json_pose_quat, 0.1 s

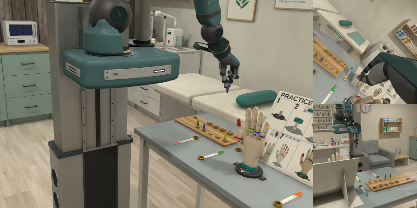R 42 501 302, 0 5 -100, 0 100 5, 0, tips 15 40 124, 16 55 125, 7 44 69. Base. Camera 864 -373 587, -79 53 -31, 54 84 5
{"arm": {"position": [0.042, 0.501, 0.302], "rotation": [0.001, 0.001, -1.000, -0.024], "gripper": 0.000, "thumb": [0.015, 0.040, 0.124], "index": [0.016, 0.055, 0.125], "middle": [0.007, 0.044, 0.069]}, "base": [0.000, 0.000, 0.000]}

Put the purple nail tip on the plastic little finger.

{"arm": {"position": [0.043, 0.501, 0.302], "thumb": [0.015, 0.044, 0.124], "index": [0.016, 0.051, 0.124], "middle": [0.007, 0.044, 0.070]}, "base": [0.057, 0.000, 0.000]}
